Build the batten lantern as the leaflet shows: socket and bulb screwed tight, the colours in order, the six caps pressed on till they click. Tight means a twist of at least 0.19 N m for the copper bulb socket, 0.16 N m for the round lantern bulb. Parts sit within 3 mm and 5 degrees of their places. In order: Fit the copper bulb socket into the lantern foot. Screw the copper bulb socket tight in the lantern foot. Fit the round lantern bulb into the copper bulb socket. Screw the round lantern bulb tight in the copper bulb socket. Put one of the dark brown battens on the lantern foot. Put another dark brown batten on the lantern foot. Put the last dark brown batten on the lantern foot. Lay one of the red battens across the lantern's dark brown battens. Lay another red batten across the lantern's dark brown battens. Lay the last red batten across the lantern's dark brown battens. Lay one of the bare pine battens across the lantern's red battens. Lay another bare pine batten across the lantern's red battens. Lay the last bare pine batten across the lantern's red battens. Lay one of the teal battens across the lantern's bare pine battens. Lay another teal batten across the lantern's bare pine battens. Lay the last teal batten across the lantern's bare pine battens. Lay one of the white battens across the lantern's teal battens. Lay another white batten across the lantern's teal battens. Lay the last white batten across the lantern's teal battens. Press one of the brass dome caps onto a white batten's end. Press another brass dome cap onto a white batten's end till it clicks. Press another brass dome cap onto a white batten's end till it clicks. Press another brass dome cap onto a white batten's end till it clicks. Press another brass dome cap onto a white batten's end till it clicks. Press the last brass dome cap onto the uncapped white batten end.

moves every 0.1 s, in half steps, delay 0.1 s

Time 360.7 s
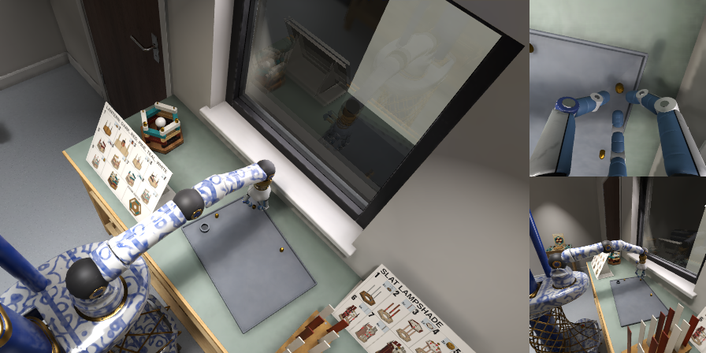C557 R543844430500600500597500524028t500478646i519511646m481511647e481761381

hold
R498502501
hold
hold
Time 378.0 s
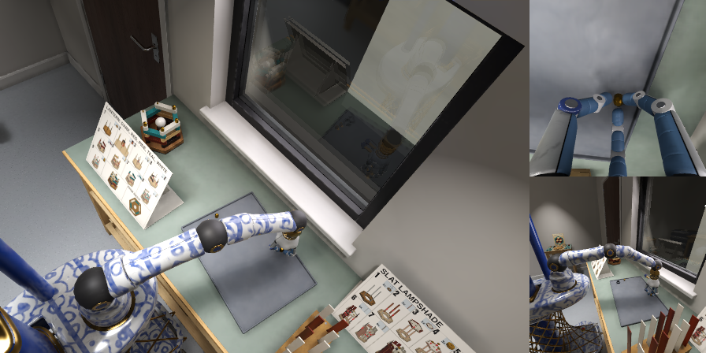C557 R570852385500600500597500525019t500482646i514509645m485509645e500760356

Rt500499501i502501501m498501501
hold
R500500500
Rt500502500i498499500m501499500
Rt500504500i496498500m503498500
Rt500504500
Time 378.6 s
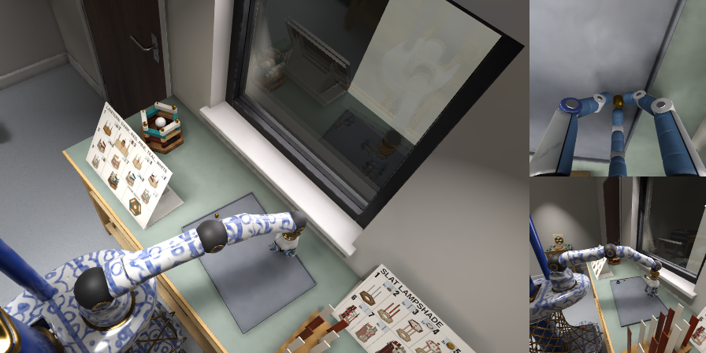C557 R570852385500600500597500525019t500483646i515509646m484509646e500760356

Rt500504500i496498500m503498500
Rt500504500i497498500m504498500
Rt500501499i498499499m502499499
Rt500504498i494497497m506497497
Rt500505497i492495495m508496495
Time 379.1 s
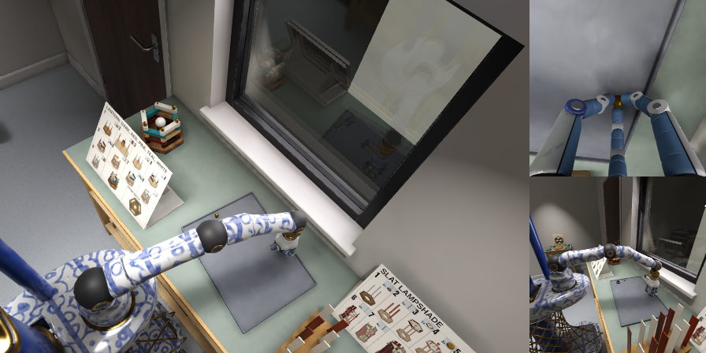C557 R570852385500600500597500525013t500486647i512507647m487507647e500760356

hold
hold
Ri493497496m506496497
hold
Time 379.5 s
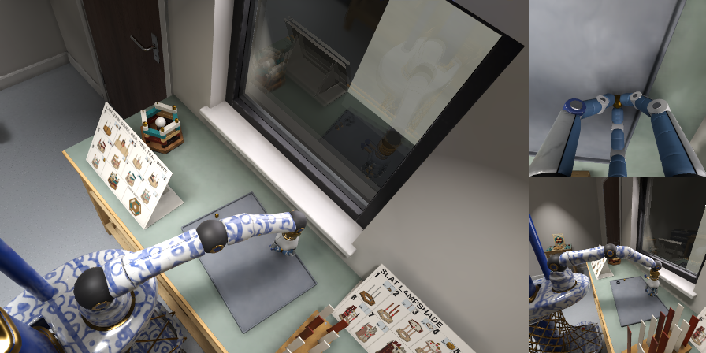C557 R570852385500600500597500525011t500487646i511506646m488507646e500760356

R500496500
R498478501
R492456508t500504498i495497497m505497497
R470442529t500503498i496498498m504498498
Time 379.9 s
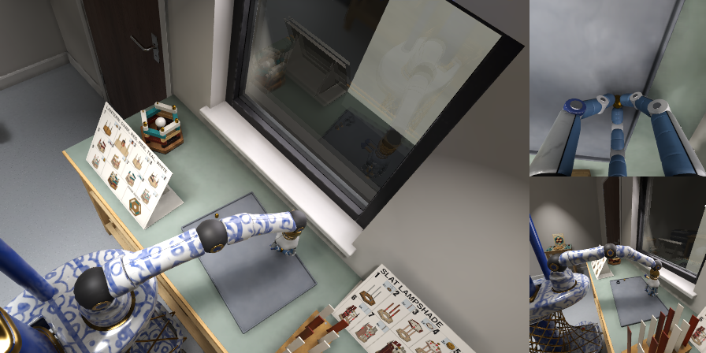C557 R570850385500600500597500525011t500487646i511506646m487507646e499759356

R447438555
R430444573m505498498
R422454581t500504498i495497497m506497497
R419456585t500504499i496498498m505498498
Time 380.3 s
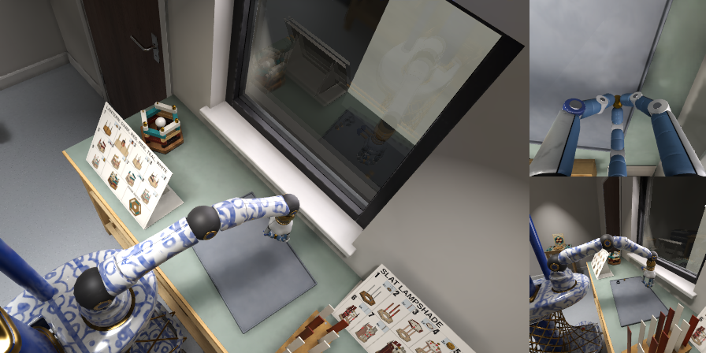C557 R560838396500600500597500525012t500486646i511506646m487507646e492745361

R418456587i495498498m505497498
R418456587m506497497
R419458585t500504498i494497498
R419458585t500503499i496498498m504497498
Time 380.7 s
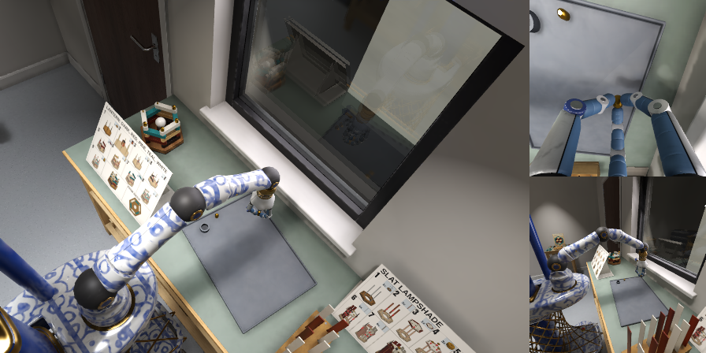C557 R542828415500600500597500525011t500487646i511507646m487507646e481736369

R419456585
R419456585
R419456585t500503498
R421458585
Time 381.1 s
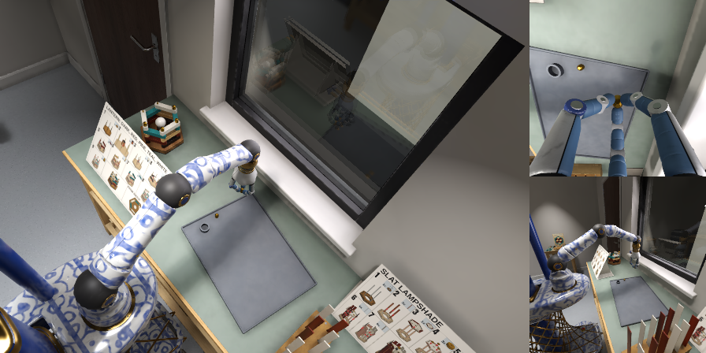C557 R524819434500600500597500525012t500487646i511507646m487507646e470733377

R421458585
R424462580
R433470570t500504498i495497497m506497497
R456494544t500505498i494496497m507497497
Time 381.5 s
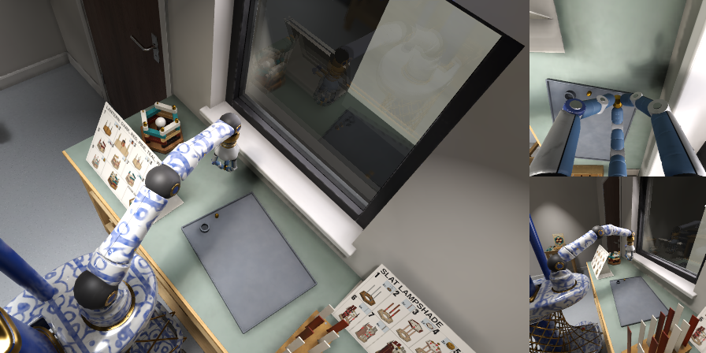C557 R507809453500600500597500525012t500487646i511507646m487507646e462738385

R481516520m507496496
R496514507t500504498i495497498m506497497
R500506502
hold
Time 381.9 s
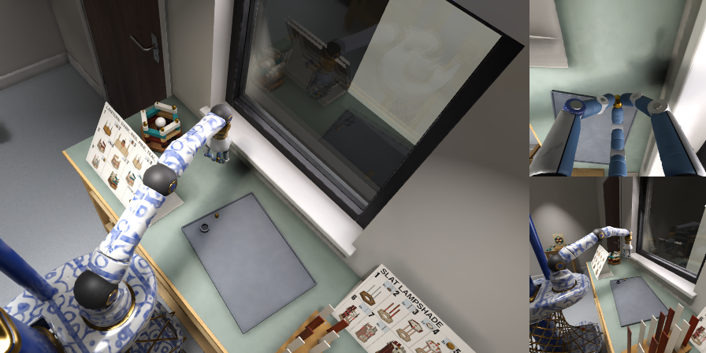C557 R501810460500600500597500525011t500487646i511506646m488507646e460743389

Rt500503499i495498498m504498498
hold
hold
R500498498m504497498
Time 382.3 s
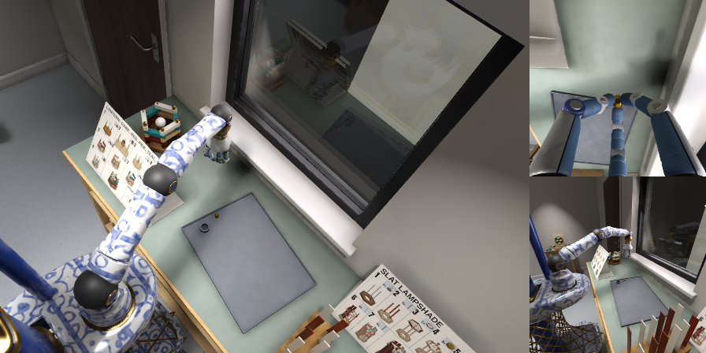C557 R501810460500600500597500525011t500487646i512506646m487507646e460743389

hold
hold
hold
B500501500
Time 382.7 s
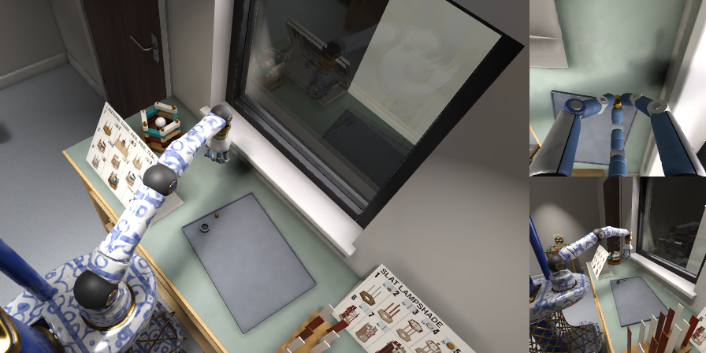C557 R501810459500600500597500525011t500487646i511506646m487507646e460742389

B500505500
B500511500
B500517500
B500522500
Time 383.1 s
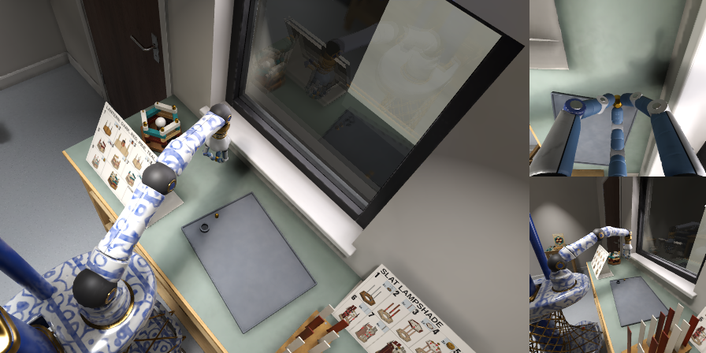C557 R500810461500600500597500525011t500487646i511506646m487507646e459742391

B500527500
B501532500
B501536500
B500540500
